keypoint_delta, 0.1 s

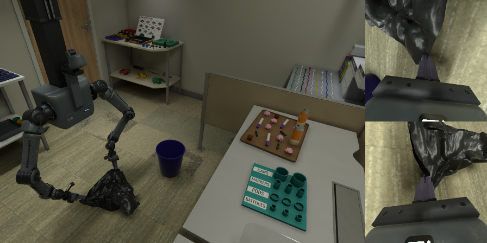R -711 1469 1081, 57 70 43, 81 -41 -42, 2. L -543 1472 1403, 23 88 -41, -81 41 42, 2. Base. Camera 1581, 2 56 83, 100 -4 0

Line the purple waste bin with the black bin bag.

R471528515505498497497501501 L469528516507498497499501500 B500500500
